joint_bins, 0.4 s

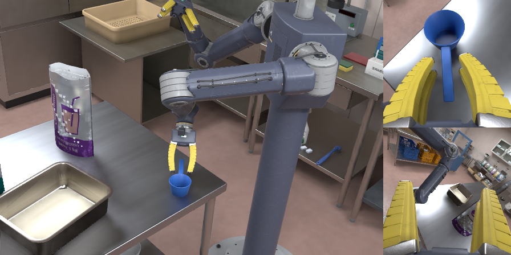R joints 26 39 19 128 -91 102 -77, 410 -252 470, 15 98 -15, 91 -7 41, 110. L joints 85 -1 -133 104 -138 116 153, 428 121 33, 13 69 -71, 98 -18 1, 45. Camera 713 1539 1163, -18 -82 -54, -98 17 7

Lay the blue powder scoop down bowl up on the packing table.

128 128 128 128 128 128 128 255 142 120 140 136 140 139 125 197
